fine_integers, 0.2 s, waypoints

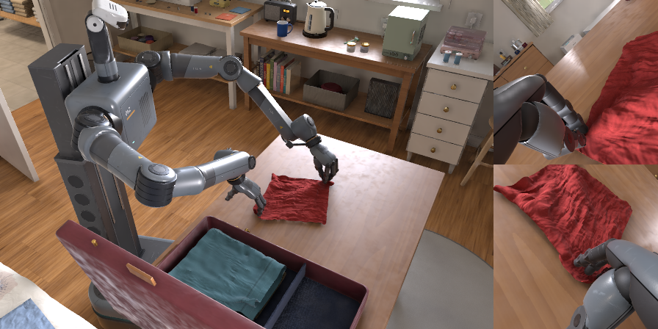R 485 -28 34, -29 8 -95, 95 10 -28, 96, tips 17 -13 122, 29 106 123, 6 107 124, -18 107 121. L 763 164 26, 17 -12 -98, -78 59 -21, 0, tips 15 -40 124, 24 -51 125, 6 -47 124, -13 -47 121. Base. Camera 727 -1081 1054, -17 77 -62, 98 20 -2
48485,-2838,3416,-19301,-21202,2005,9600,1675,-1257,12161,2911,10649,12329,560,10713,12443,-1800,10703,12092,76297,16417,2623,-13483,27137,-2774,0,1493,-3976,12352,2379,-5075,12501,560,-4661,12428,-1258,-4722,12074,0,0,0

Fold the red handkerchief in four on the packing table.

47419,-3835,3402,-19272,-21228,2044,9600,1690,-1178,12200,2898,10568,12365,560,10731,12479,-1782,10705,12092,76307,16418,2626,-13482,27133,-2765,0,1943,-5909,11553,2276,-3646,11891,560,-4174,12160,-1222,-4720,12074,-1,0,0
